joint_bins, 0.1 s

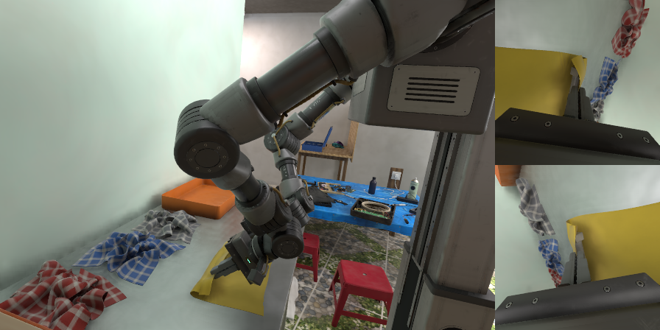R joints 46 1 -141 85 53 -85 -1, 409 -25 39, 77 1 -64, -64 -1 -77, 2. L joints 57 5 -143 97 -18 -89 71, 406 110 40, 77 1 -63, 63 1 77, 2. Torso joints 915. Base. Camera 201 670 452, 25 -94 -21, -96 -27 8

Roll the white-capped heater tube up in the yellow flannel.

128 126 123 127 130 126 130 4 126 128 128 127 128 126 128 5 128 128 128 128
